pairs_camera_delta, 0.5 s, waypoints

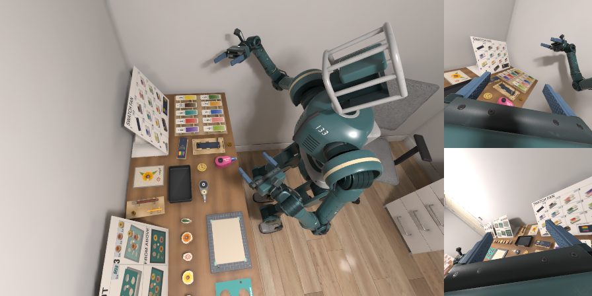R 12 -409 1004, -71 60 -36, -65 -36 67, 110. L 123 59 833, -56 -67 48, 82 -49 29, 110. Base. Camera 1004, 7 -55 -83

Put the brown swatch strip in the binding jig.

R: position x=-110 y=+78 z=+11 rotation rx=+12.2 ry=+12.0 rz=-6.3 | L: position x=+0 y=+0 z=+0 | base forward=+0 left=+0 turn_left=+0.0
